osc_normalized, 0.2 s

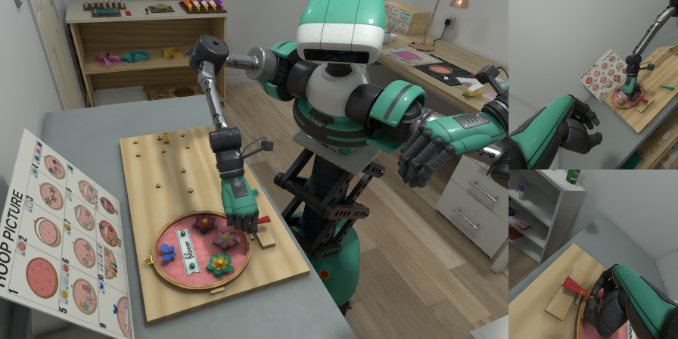R 553 105 875, -1 1 -100, 38 93 0, 1, tips 17 35 106, 19 55 108, 7 45 63, -10 43 56, -22 42 51. L 440 383 1156, 20 -16 -97, -77 59 -26, 12, tips 15 -33 125, 21 -60 125, 4 -60 126, -12 -61 122, -28 -63 109. Base. Camera 969 501 1504, -58 -53 -61, -71 70 6

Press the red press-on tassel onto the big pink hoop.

[0.001, 0.013, -0.036, 0.000, 0.000, 0.000, 1.00, 0.000, 0.000, 0.000, 0.000, 0.000, 0.000, 0.000, 0.000, 0.000, 0.000, 0.000, 0.000, 0.000, 0.000, 0.000, 0.000, 0.000, 0.000, 0.000, 0.000, 0.000, 0.75, 0.000, 0.000, 0.000, 0.000, 0.000, 0.000, 0.000, 0.000, 0.000, 0.000, 0.000, 0.000, 0.000, 0.000, 0.000, 0.000, 0.000, 0.000]
